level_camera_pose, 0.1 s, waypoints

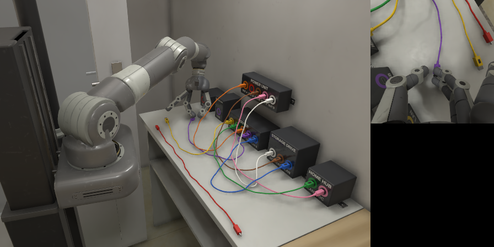R 48 611 1250, -6 91 -40, -99 -1 14, 10, tips 0 -21 176, 30 126 155, 0 12 178, -30 10 178. Camera 648, 0 47 88, 100 0 0
R512653562494591460401499514010t500500500i500500500m500500500r500500500

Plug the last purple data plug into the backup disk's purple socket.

R512653563494591458401500514010r500503501
